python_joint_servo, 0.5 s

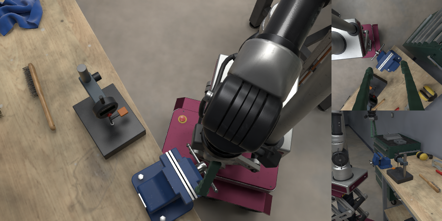R joints -39 -1 36 104 -2 75 69, 145 363 314, 3 2 -100, -11 99 2, 84. Torso joints 177. Camera 191 518 907, 10 -38 -92, -96 -27 1
arm.servo_j([-0.683, -0.021, 0.621, 1.820, -0.027, 1.304, 1.203])
arm.gripper.move(0.084)
torso.move(0.177)

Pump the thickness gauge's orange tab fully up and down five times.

arm.servo_j([-0.547, -0.154, 0.432, 2.086, 0.006, 1.072, 0.613])
arm.gripper.move(0.069)
